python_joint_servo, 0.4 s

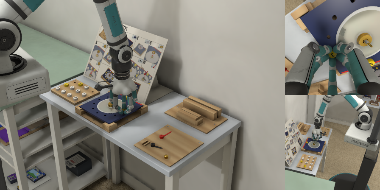R joints 0 49 116 2 15 -20, 498 3 47, 1 1 -100, 95 32 1, 15, tips 0 -16 145, 15 -5 145, 10 13 146, -9 13 146, -15 -5 145. Torso joints 787. Base. Camera -260 -1207 923, 50 71 -49, 81 -58 -1
arm.servo_j([-0.001, 0.848, 2.027, 0.031, 0.258, -0.352])
arm.gripper.move(0.015)
arm.move_thumb(0.000, -0.016, 0.145)
arm.move_index(0.015, -0.005, 0.145)
arm.move_middle(0.010, 0.013, 0.146)
arm.move_ring(-0.009, 0.013, 0.146)
arm.move_little(-0.015, -0.005, 0.145)
torso.move(0.787)
base.move(0.000, 0.000, 0.000)

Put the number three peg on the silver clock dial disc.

arm.servo_j([0.004, 0.860, 2.040, 0.088, 0.204, -0.406])
arm.gripper.move(0.001)
arm.move_thumb(0.000, -0.006, 0.140)
arm.move_index(0.000, 0.000, 0.137)
arm.move_middle(0.001, 0.000, 0.137)
arm.move_ring(0.001, 0.000, 0.137)
arm.move_little(-0.001, -0.001, 0.137)
